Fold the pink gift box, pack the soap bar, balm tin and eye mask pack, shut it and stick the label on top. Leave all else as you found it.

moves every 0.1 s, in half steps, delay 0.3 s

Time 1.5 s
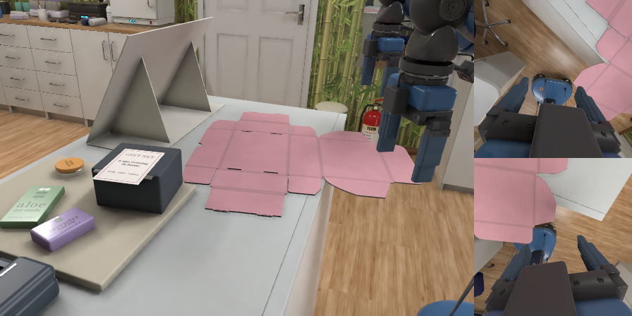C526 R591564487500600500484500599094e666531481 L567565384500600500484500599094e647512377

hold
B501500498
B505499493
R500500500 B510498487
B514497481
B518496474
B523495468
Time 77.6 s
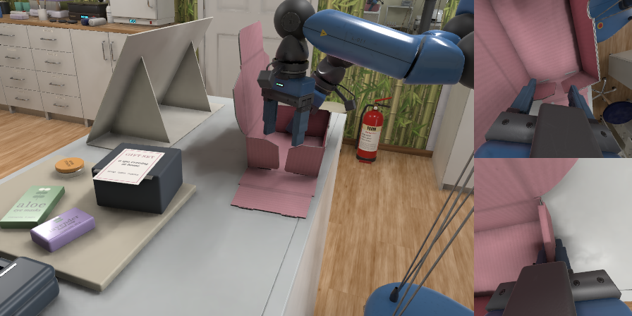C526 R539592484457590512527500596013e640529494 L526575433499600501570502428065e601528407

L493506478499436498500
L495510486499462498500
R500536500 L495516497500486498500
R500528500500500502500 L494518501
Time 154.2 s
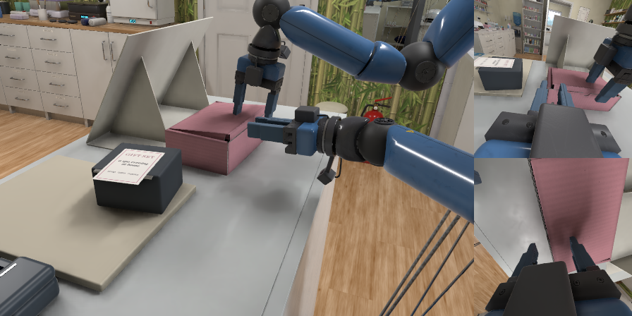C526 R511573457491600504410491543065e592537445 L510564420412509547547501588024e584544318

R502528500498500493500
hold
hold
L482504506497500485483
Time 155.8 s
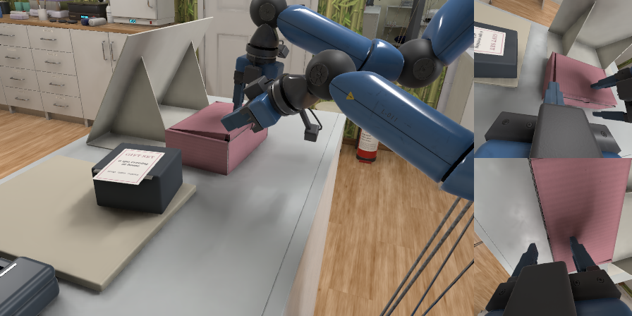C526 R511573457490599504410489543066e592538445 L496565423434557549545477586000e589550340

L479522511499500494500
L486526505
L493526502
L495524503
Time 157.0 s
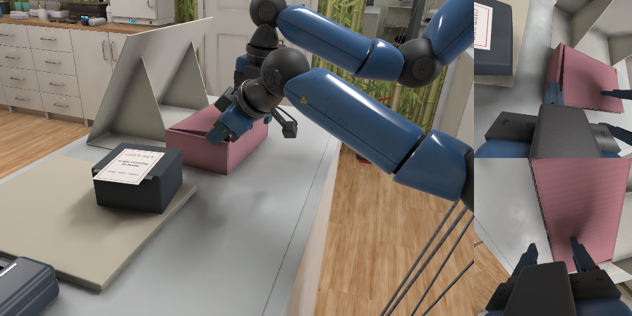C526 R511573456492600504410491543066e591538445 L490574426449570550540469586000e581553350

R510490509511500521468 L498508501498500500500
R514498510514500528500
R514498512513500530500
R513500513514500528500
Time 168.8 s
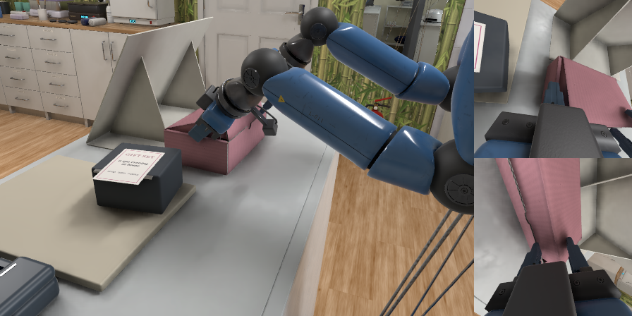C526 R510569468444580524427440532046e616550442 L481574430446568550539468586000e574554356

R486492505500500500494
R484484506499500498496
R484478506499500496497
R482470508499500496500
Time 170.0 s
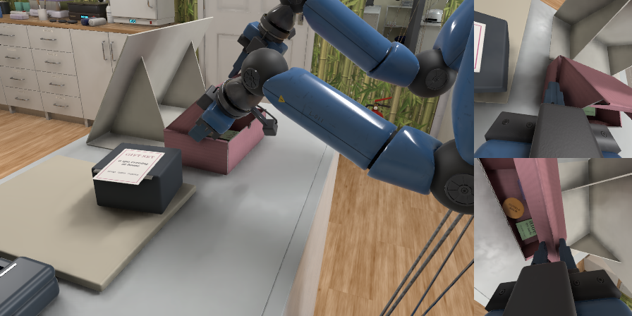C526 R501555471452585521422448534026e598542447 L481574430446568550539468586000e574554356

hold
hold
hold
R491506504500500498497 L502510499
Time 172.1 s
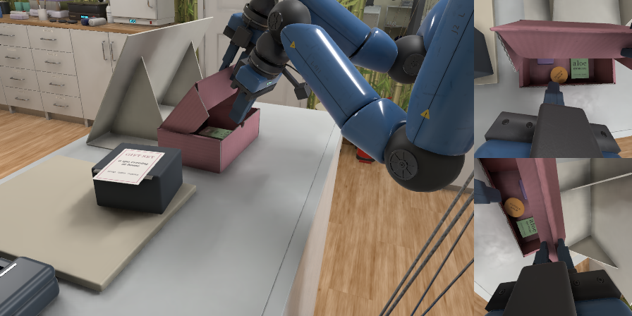C526 R497553473458589518418455536021e591537449 L502569446463589527559500581000e563552371

L482562516
L478582515
L478594513
R480514514 L486512509499500498510
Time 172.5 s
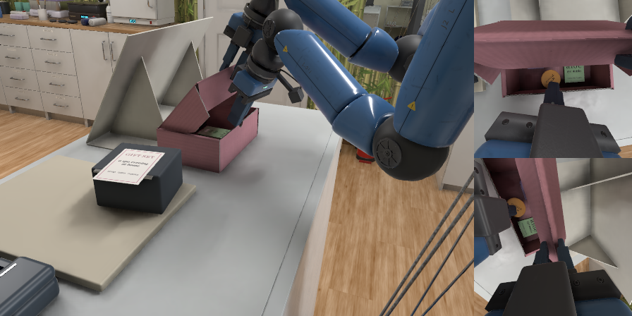C526 R497553473458589518418454535020e591537449 L500574452462588528559500581000e562552373

L487512509497500495505
hold
hold
hold
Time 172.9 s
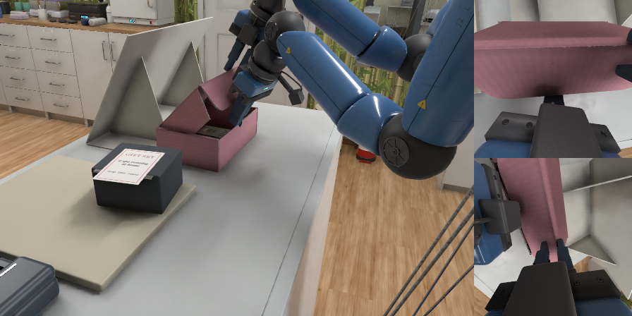C526 R499552472457589518419454535020e591537449 L500574451461588528559500581000e561552374

hold
hold
hold
L497510497
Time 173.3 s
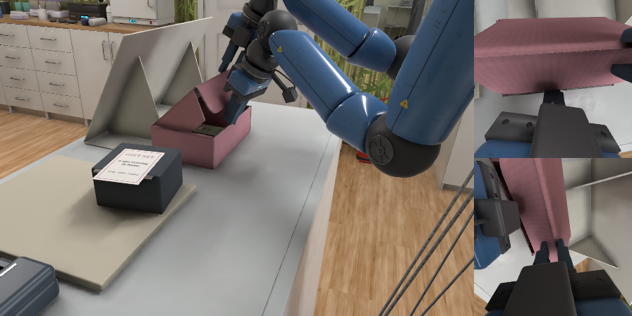C526 R497553474458589518418455536020e591537449 L498574454461587529559500581000e561552374

R500502500
hold
hold
hold
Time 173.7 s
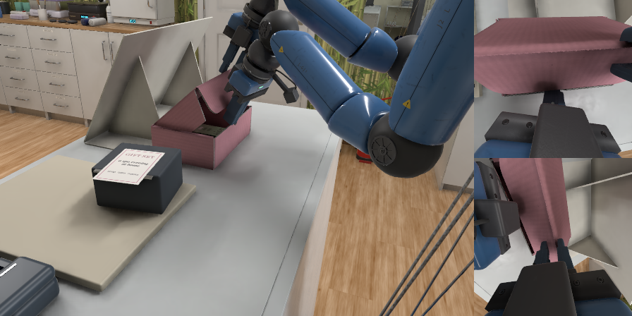C526 R496553474458589518418455536020e591537449 L498574454461588529559499581000e561551374

hold
hold
hold
hold
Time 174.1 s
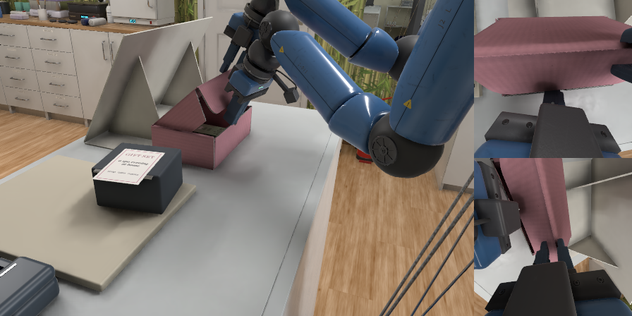C526 R497553474458589518418454536020e591537449 L498574454461587529559500581000e561551374

hold
hold
R500502500500500500520
hold
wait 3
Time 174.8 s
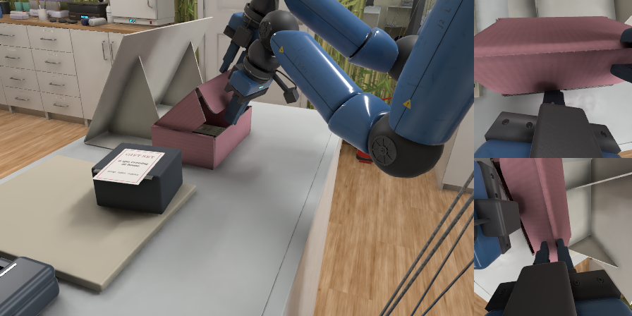C526 R497553474458589518418454535020e591537449 L498574454461587529559499581000e561551374

hold
R499500504500498500507
R502500511502496500500
R506506516501494502508
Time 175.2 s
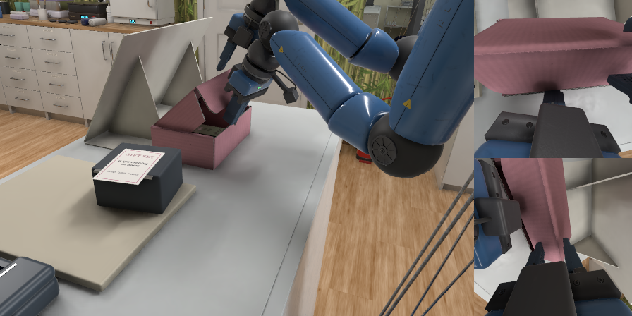C526 R497553474458589518418454536040e591537449 L498574454461587529559499581000e561551374

R511518515
R510522511500500500495
R501518506
R491514504500500500489
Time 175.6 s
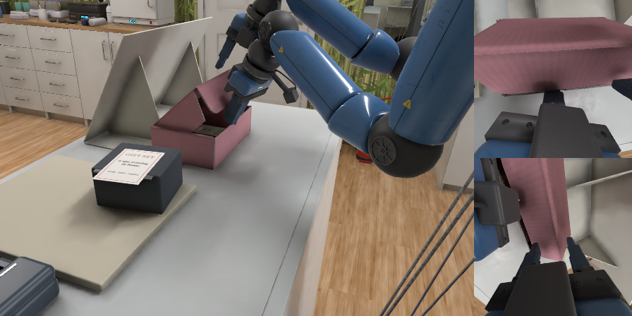C526 R498554476457588517418453533055e592538450 L498574454461587529559499581000e561551374

R487510503
R486510505500500500494
R484506506
R482500506500500500494
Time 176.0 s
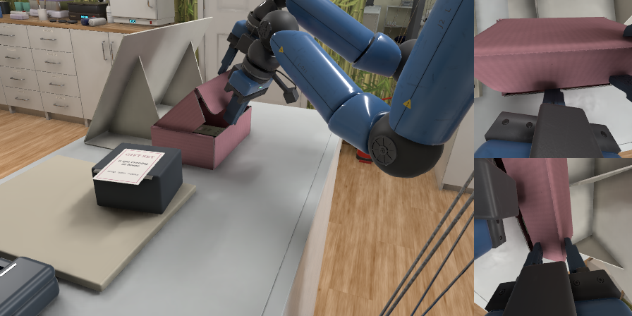C526 R498558477456588517418453533044e594539450 L498574454461587529559499581000e561551374

R480492507
R480490507500500500496
R480488507500500500497
R480488505500500500497
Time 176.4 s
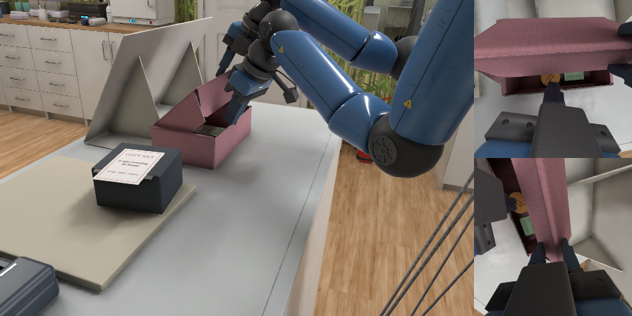C526 R495558478457589517418453533034e592537451 L498574454461587529559499581000e561551374

R480486507
R485492504
R491498502
hold
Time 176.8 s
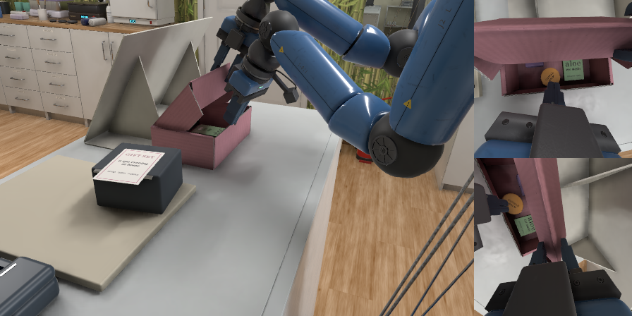C526 R492555480457589517418454533031e588534452 L498574454461587529559499581000e561551374

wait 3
R494502501
R494504501502500500495
R491504502
R489504502
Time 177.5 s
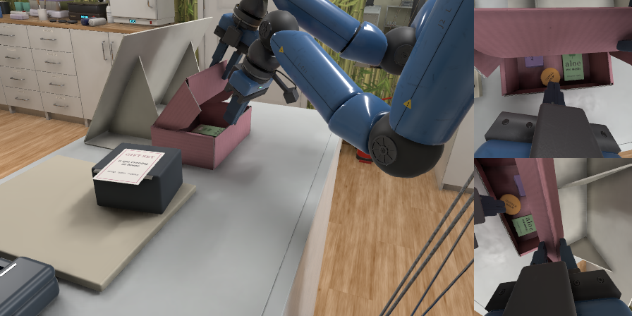C526 R491554480457589517418454533028e587533453 L498574454461587529559499581000e561551374

R491502502
hold
R500504498
R505504497 L499508496
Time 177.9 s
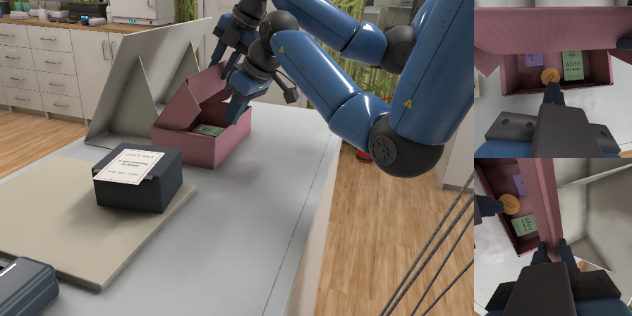C526 R490554481457589518417454532027e586533453 L498574454461587529559499581000e561551374

L499498496
R500500498 L497488497
L482490506497498497500
L470498513495496495500
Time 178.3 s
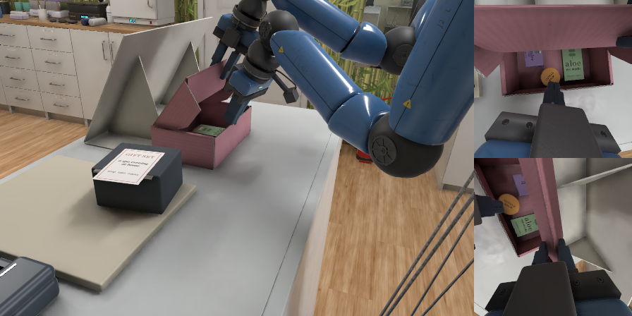C526 R490555480457588518418453532024e587533452 L498574454461587529559499581000e561551374

L477500511
L493500502498498500500
hold
hold
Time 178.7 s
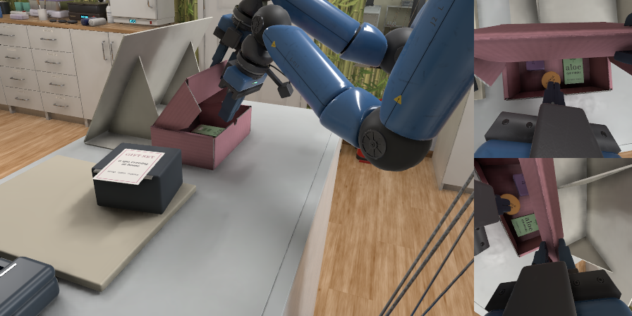C526 R490555480457588518418453532024e587533452 L494573455463589526558500581000e558550378

hold
hold
R502500499
R503498497
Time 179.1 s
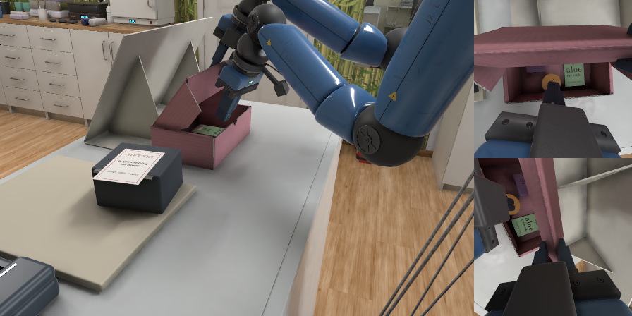C526 R490555480457588518418453532024e587533452 L493573455463589525557501582000e557550379

R503498497 L500500498
R502498499
hold
L500500500
L500504502
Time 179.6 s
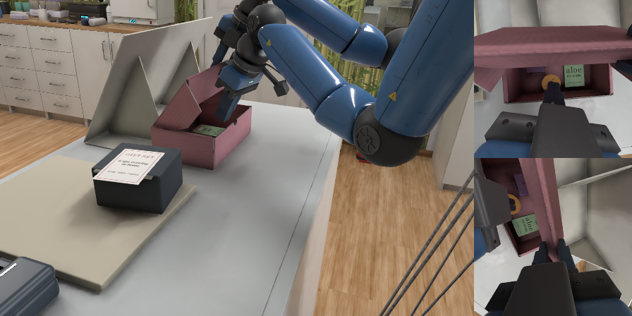C526 R491555480457588518418453532024e587534452 L493573455463589525557501582000e557550379

L495512503501494502500
L490522506503490503500
L488526507503490503500
L488526507503490505500
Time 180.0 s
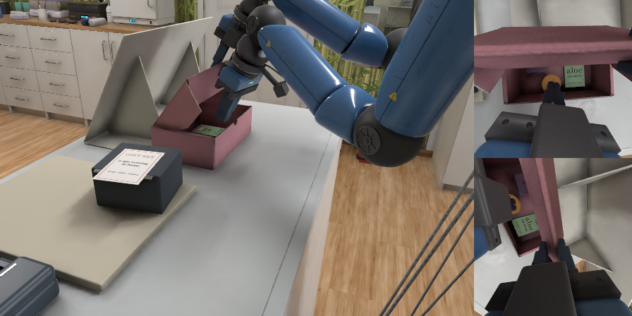C526 R491555480457589518418453533024e587534452 L493574456463589525557501582000e557550379

L488524505503490505500
L488526505503490505500
L488526507503490505500
L490524506503492505500
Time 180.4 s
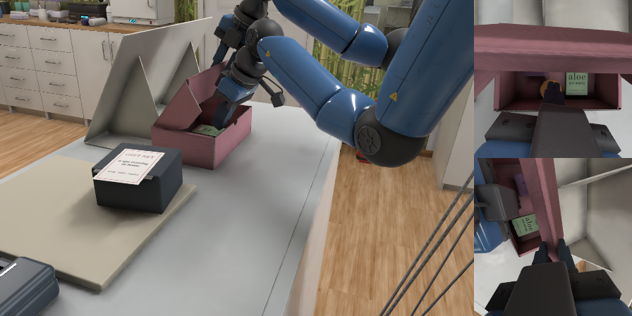C526 R491555480457589518418453533024e587534452 L490580457458587524549500587000e558550379

L495518503
L498514500
L500512500
L500510500
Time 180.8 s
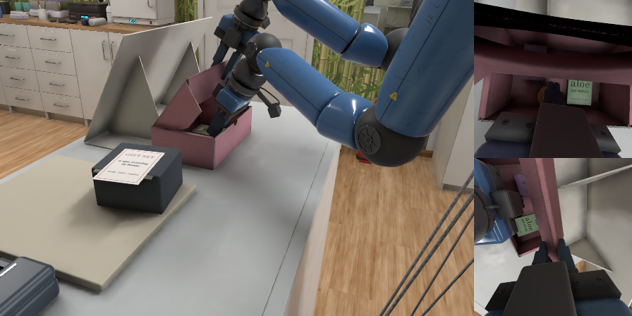C526 R491555480457589518418454533024e587534452 L488585459454586523544500590000e558550379

L498508501
L495508505
L490508508
L490508508
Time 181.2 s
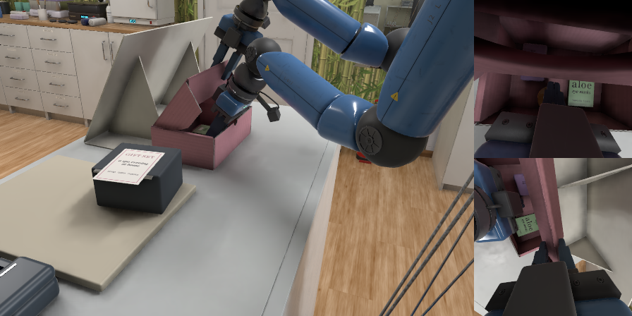C526 R491554480457588518418453533024e587534452 L487586459453585523544500590000e558550379

L490508508
L490508506
hold
hold
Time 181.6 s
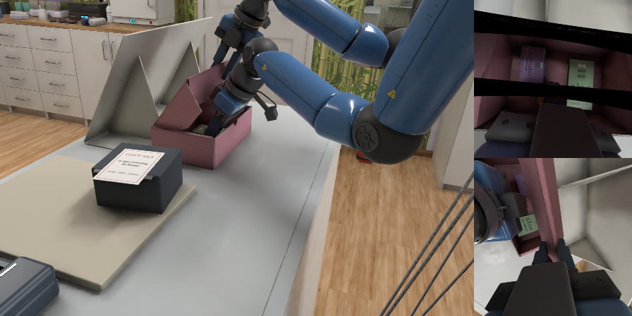C526 R491554480457588518418453533024e587534452 L486587460454585523544500590000e557549380

L502500499
L507488496
L515466487
L522444477
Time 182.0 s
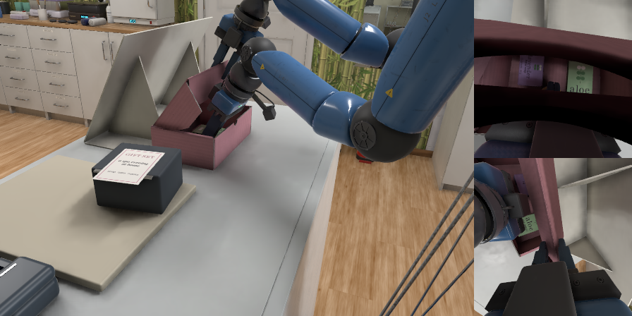C526 R491554480457588518418453532024e587534452 L485586460454586523544500590000e556549381

L527436472
L527438472
L526442467502498499500
L524448461505498497500
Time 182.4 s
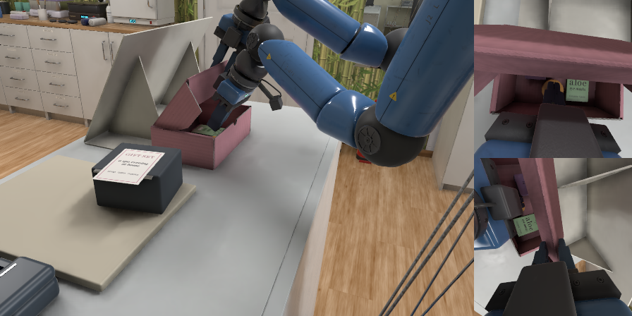C526 R491554480457588518418453532024e587534452 L489578457454586523544500590000e558550379

L521460447511498497500
R500500498500502502503 L517470438519496496500
R507506496501502506500 L515480431524494495500
R514514491503502511504 L513486429524494495500
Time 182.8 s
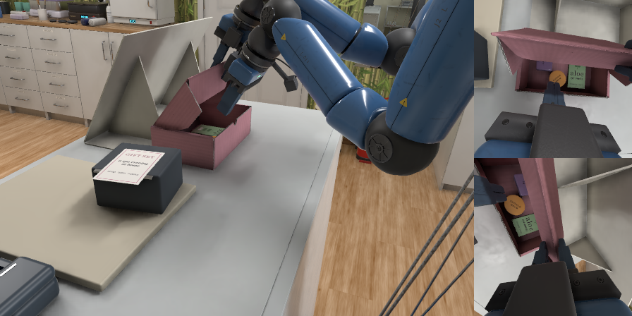C526 R491554480457588518418453532024e587534452 L495565447455585527543495590000e562552373

R521522489505500514500 L513488429524494495500
R523528489505500514506 L513488429524494495500
R520532493505500514500 L513488431524494494500
R516534494503500511500 L511488437522494495500
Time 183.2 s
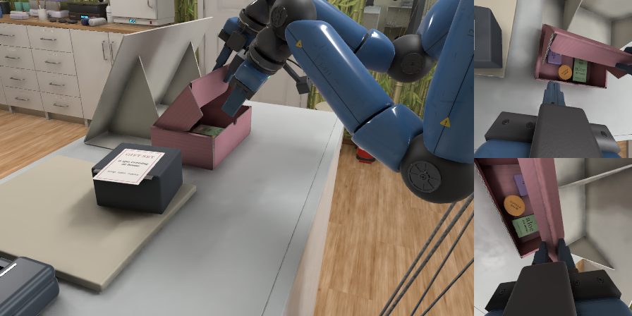C526 R493556479452585520421448533028e591537451 L498562434456581538540479589000e569554361

R514538495502500509500 L506492460513496497500
R509538496 L501498488
R502526499501500502500
R498512500500500500503
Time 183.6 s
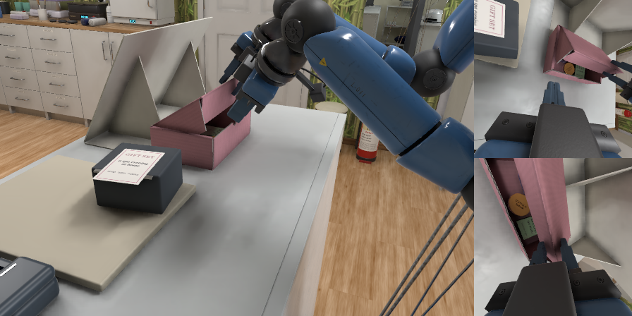C526 R497563477444580522426440530030e602543448 L501559419457575550535463586000e582553350

hold
hold
hold
R498502501500502500503
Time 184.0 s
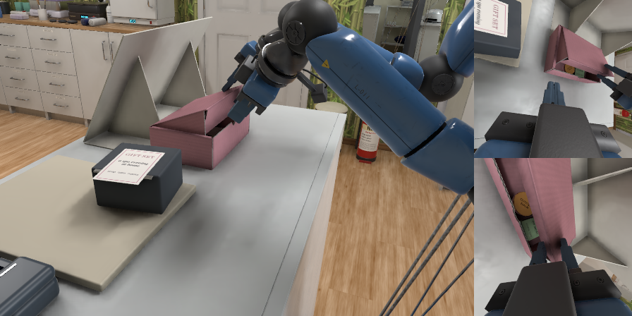C526 R498567476443579523427438530030e606545447 L501559419457575550535462586000e584553349

hold
hold
hold
R500500500500500500497
hold
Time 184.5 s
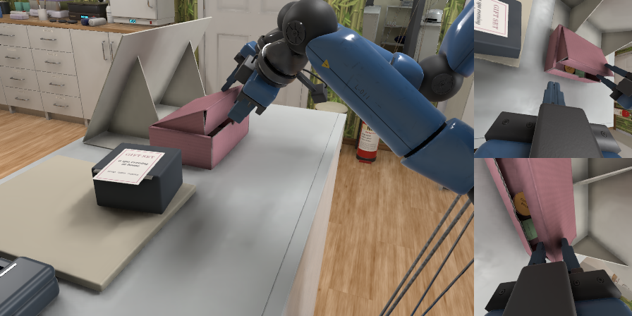C526 R498567476443579523427438530034e606545447 L501559419457575550535462586000e584553349

hold
R510510492493500486520
R520518484486500472532
R523518483484498463500
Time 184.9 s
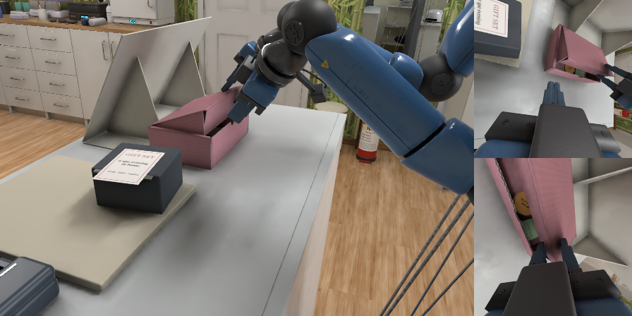C526 R498567476443579523427438530032e606545447 L501559419457575550535462586000e583553349

R524516487485498461534
R521516491485500461500
R518518492483500461500
R514520495484500463500
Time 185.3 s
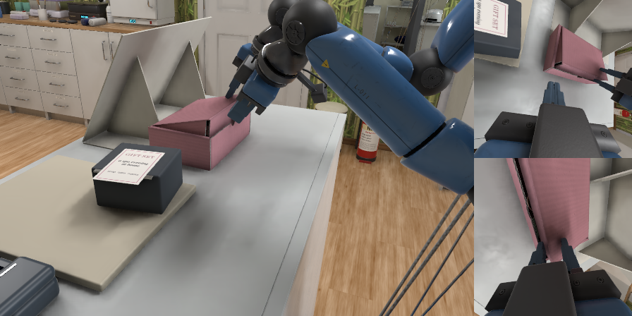C526 R502570474461591516416458534040e601543448 L501559419457575550535462586000e583553349

R509520496486500466500
R504518499491500479500
R502516500
R502512500
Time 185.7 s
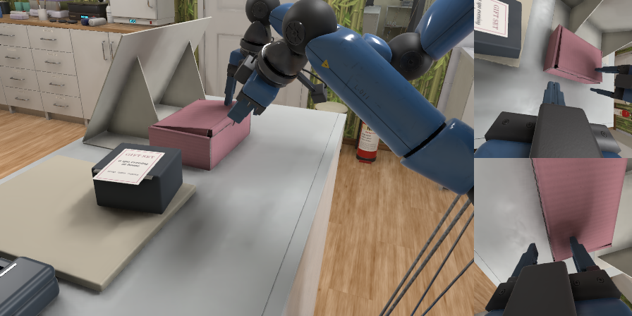C526 R506575472490599503408490537066e587534452 L501559419457575550535462586000e584553349

hold
R502502500
hold
hold
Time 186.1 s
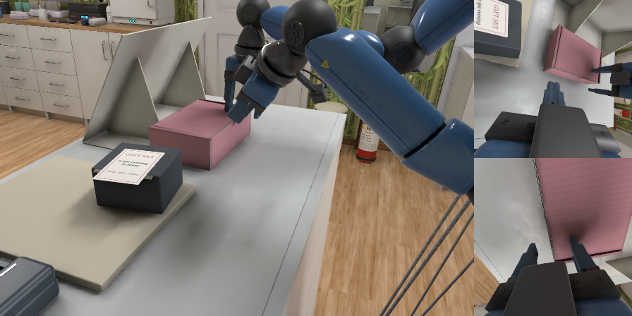C526 R506577472493600502408493537066e586533452 L501559419457575550535462586000e584553349

R500482500 L488490472510500484520
R500464500500502500480 L476482445518500467536
R498456500500506500500 L468480435521500464500
R500462500500512498460 L465484434523498464500
R497464503499530498500 L463488433525496465500
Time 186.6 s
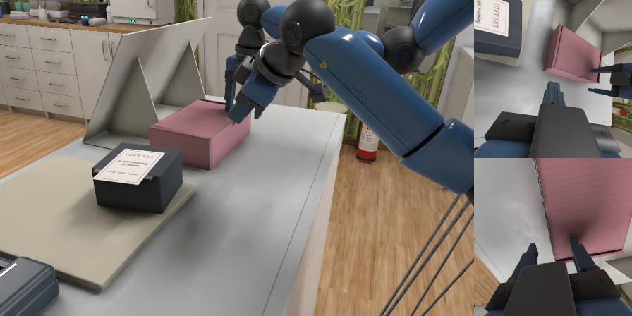C526 R506574472493600502408493538066e586532452 L499558415463576554531455584000e581553353

R494466507498550500460 L463492433526494467500
R490470514498558500500 L462496435527494472500
R487478521496558499480 L462498435529492474500
R483488527496558499500 L462500437532492479500
